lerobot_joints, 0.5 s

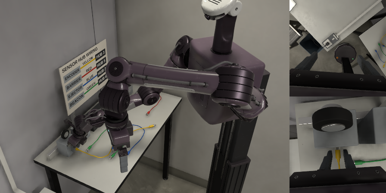R joints 33 9 -10 45 5 -64 46, 649 -323 50, 23 -24 -94, -72 -69 0, 30. L joints 138 30 -129 86 -84 41 133, 528 228 500, 0 0 -100, 0 -100 0, 110. Torso joints 926. Base. Camera 652 844 1146, -26 -78 -57, -95 32 0
{"right_j1.pos": 33.0, "right_j2.pos": 8.8, "right_j3.pos": -10.1, "right_j4.pos": 44.9, "right_j5.pos": 5.3, "right_j6.pos": -63.8, "right_j7.pos": 46.3, "right_grip.pos": 27, "left_j1.pos": 138.2, "left_j2.pos": 30.2, "left_j3.pos": -128.8, "left_j4.pos": 85.8, "left_j5.pos": -84.0, "left_j6.pos": 40.5, "left_j7.pos": 133.5, "left_grip.pos": 100, "t1.pos": 925.6, "forward.pos": 0.0, "left.pos": 0.0, "turn_left.pos": 0.0}

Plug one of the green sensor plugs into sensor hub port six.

{"right_j1.pos": 29.3, "right_j2.pos": 9.7, "right_j3.pos": -9.4, "right_j4.pos": 54.2, "right_j5.pos": 4.2, "right_j6.pos": -68.7, "right_j7.pos": 44.4, "right_grip.pos": 27, "left_j1.pos": 138.2, "left_j2.pos": 30.3, "left_j3.pos": -128.7, "left_j4.pos": 85.9, "left_j5.pos": -84.0, "left_j6.pos": 40.5, "left_j7.pos": 133.5, "left_grip.pos": 100, "t1.pos": 925.6, "forward.pos": 0.1, "left.pos": -0.1, "turn_left.pos": 0.0}
